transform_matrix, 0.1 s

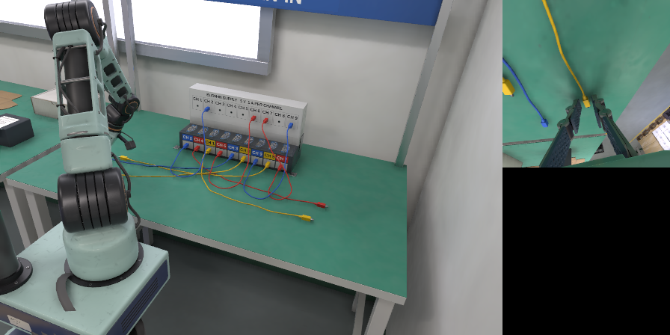R 418 381 27, -16 47 -87, -94 -33 -1, 26. Base. Camera -407 -434 674, 82 26 -50, 34 -94 6
matrix: 0.291 -0.943 -0.160 0.418 -0.815 -0.332 0.475 0.381 -0.501 -0.008 -0.866 0.027; gripper: 0.026
base: 0.000 0.000 0.000

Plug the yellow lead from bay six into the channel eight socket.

matrix: 0.290 -0.943 -0.160 0.418 -0.816 -0.331 0.474 0.381 -0.501 -0.007 -0.866 0.027; gripper: 0.000
